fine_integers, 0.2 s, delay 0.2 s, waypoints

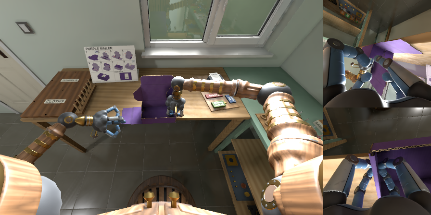R 617 -90 840, 0 0 -100, 75 66 0, 12, tips 0 -19 171, 13 1 170, 4 12 170, -12 -5 169. L 511 248 896, 31 -77 -56, 21 63 -74, 15, tips 0 0 179, 34 0 132, 0 -34 132, -34 0 132. Base. Head 0 52. Camera 108 2 1562, 62 0 -79, 0 -100 0
61704,-9049,84016,-12938,-28604,-53,1183,0,-1910,17114,1318,133,16985,440,1233,16950,-1228,-476,16895,51055,24836,89600,808,24832,-12020,1461,0,20,17867,3404,-21,13205,21,-3401,13180,-3384,-2,13182,0,0,0,-13,9066

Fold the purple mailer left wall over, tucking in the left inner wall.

61732,-9143,83300,-12917,-28647,63,0,0,-746,16429,-714,28,15559,-41,-775,15610,421,-26,15737,50444,24795,88617,460,24914,-11975,1442,0,-26,17868,3385,-27,13231,21,-3389,13164,-3430,-30,13270,-6,2,6,-31,9073
